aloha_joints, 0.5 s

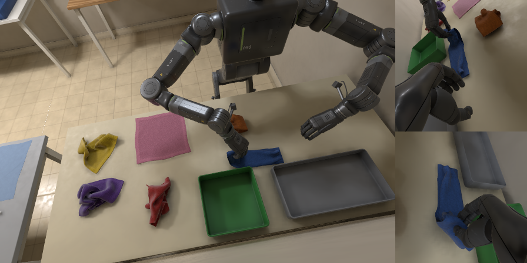R joints 59 51 -70 109 68 -61 2, 436 -163 82, -7 -11 -99, 60 79 -13, 3, tips 18 43 122, 22 61 126, 3 60 126, -13 54 121, -27 56 109. L joints 66 54 -74 102 101 -61 -45, 427 168 117, 0 0 -100, -10 100 0, 41, tips 15 -19 124, 21 -75 125, 4 -75 125, -13 -76 122, -28 -78 109. Torso joints 325. Base. Camera 787 -311 910, -50 -1 -87, 15 98 -10
[1.158, 0.943, -1.286, 1.779, 1.755, -1.064, -0.792, 0.43, 0.015, -0.019, 0.124, 0.021, -0.075, 0.125, 0.004, -0.075, 0.125, -0.013, -0.076, 0.122, -0.028, -0.078, 0.109, 1.028, 0.899, -1.228, 1.905, 1.184, -1.058, 0.032, 0.03, 0.018, 0.043, 0.122, 0.022, 0.061, 0.126, 0.003, 0.060, 0.126, -0.013, 0.054, 0.121, -0.027, 0.056, 0.109, 0.325, 0.000, 0.000, 0.000]

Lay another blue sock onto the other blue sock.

[1.156, 0.944, -1.287, 1.779, 1.755, -1.062, -0.793, 0.43, 0.015, -0.019, 0.124, 0.021, -0.075, 0.125, 0.004, -0.075, 0.126, -0.013, -0.076, 0.122, -0.028, -0.078, 0.109, 1.193, 0.623, -1.340, 1.674, 1.265, -1.348, -0.114, 0.00, 0.019, 0.067, 0.110, 0.020, 0.042, 0.118, 0.004, 0.051, 0.121, -0.013, 0.053, 0.121, -0.027, 0.055, 0.109, 0.326, 0.000, 0.000, 0.000]
